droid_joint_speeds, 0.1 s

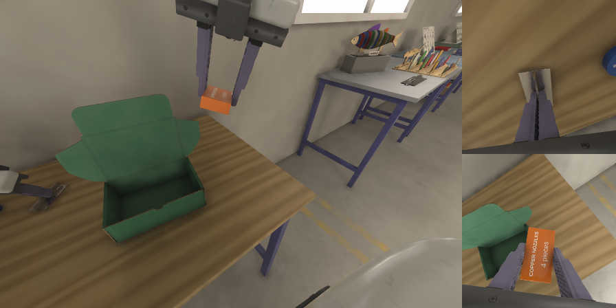R joints 142 42 -98 108 110 -92 99, 440 -170 340, 45 0 -89, -50 -83 -25, 49. L joints 95 37 -113 54 -67 47 -15, 714 305 24, 45 -21 -87, 43 90 0, 2. Torso joints 275. Base. Camera 146 -40 455, 69 -36 -63, -47 -88 0

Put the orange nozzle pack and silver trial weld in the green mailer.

[-0.03, -0.03, -0.02, -0.05, -0.01, 0.01, -0.02, 0.70, 0.67, 0.45, -0.36, 1.15, -0.51, -0.02, 1.11, 1.00, -0.001, 0.000, 0.000, 0.00]
